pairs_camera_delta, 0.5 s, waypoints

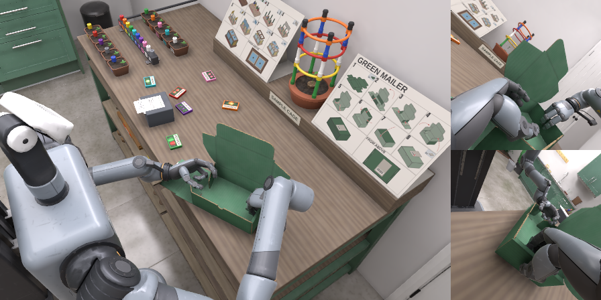R 113 207 1108, 8 57 81, -84 -39 36, 10, tips 15 37 123, 25 64 123, 6 64 122, -14 42 55. L -64 102 1157, 74 53 -42, -67 63 -38, 49, tips 19 -15 124, 27 -81 125, 6 -81 124, -13 -41 65. Base. Camera 1819, 2 -66 -75

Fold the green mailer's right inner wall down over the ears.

R: position x=+1 y=-1 z=-1 rotation rx=-1.1 ry=-0.7 rz=+0.9 grip=+27 thumb thumb_x=+2 thumb_y=-17 thumb_z=+0 index index_x=+1 index_y=+10 index_z=+1 middle middle_x=+0 middle_y=+10 middle_z=+2 ring ring_x=+0 ring_y=-2 ring_z=+7 | L: position x=+1 y=+4 z=+6 rotation rx=-1.0 ry=-0.3 rz=+0.2 grip=+2 thumb thumb_x=-2 thumb_y=+2 thumb_z=+0 index index_x=+0 index_y=+0 index_z=+0 middle middle_x=+0 middle_y=-1 middle_z=+0 ring ring_x=+0 ring_y=+0 ring_z=+0
